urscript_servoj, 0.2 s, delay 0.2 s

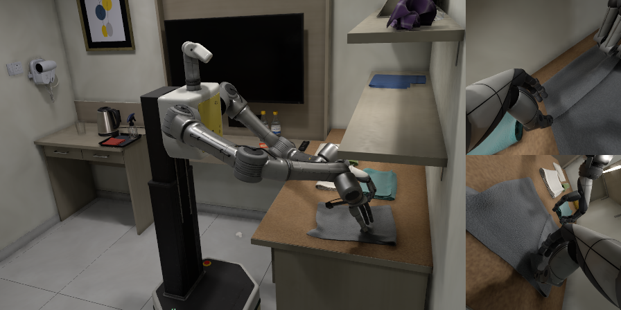R joints 70 40 -77 66 111 -43 -80, 793 -151 56, 39 -1 -92, -12 99 -6, 40, tips 14 23 134, 25 78 136, 6 79 135, -11 79 132. L joints 42 12 -40 79 1 -75 56, 761 65 56, 12 1 -99, -99 -9 -12, 40, tips 14 -23 134, 25 -79 135, 6 -79 136, -11 -79 132. Torso joints 745. Base. Camera 884 -1544 887, -37 86 -36, 93 37 -7
servoj([1.2253, 0.6966, -1.3382, 1.1474, 1.9325, -0.7514, -1.3965]) # right
rq_move(157) # right
set_thumb([0.014, 0.023, 0.134]) # right
set_index([0.025, 0.078, 0.136]) # right
set_middle([0.006, 0.079, 0.135]) # right
set_ring([-0.011, 0.079, 0.132]) # right
servoj([0.7388, 0.2133, -0.7034, 1.3857, 0.0219, -1.3150, 0.9701]) # left
rq_move(157) # left
set_thumb([0.014, -0.023, 0.134]) # left
set_index([0.025, -0.079, 0.135]) # left
set_middle([0.006, -0.079, 0.136]) # left
set_ring([-0.011, -0.079, 0.132]) # left
set_torso([0.745])
set_base([0.000, 0.000, 0.0000])

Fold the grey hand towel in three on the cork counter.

servoj([1.2723, 0.7934, -1.4095, 1.3073, 1.9243, -0.6690, -1.1901]) # right
set_thumb([0.014, 0.022, 0.134]) # right
set_index([0.025, 0.079, 0.136]) # right
set_ring([-0.011, 0.080, 0.132]) # right
servoj([0.7510, 0.2172, -0.6774, 1.4706, 0.0593, -1.4262, 0.9428]) # left
rq_move(158) # left
set_thumb([0.014, -0.022, 0.134]) # left
set_index([0.025, -0.079, 0.136]) # left
set_middle([0.006, -0.079, 0.135]) # left
set_base([0.000, 0.000, -0.0001])
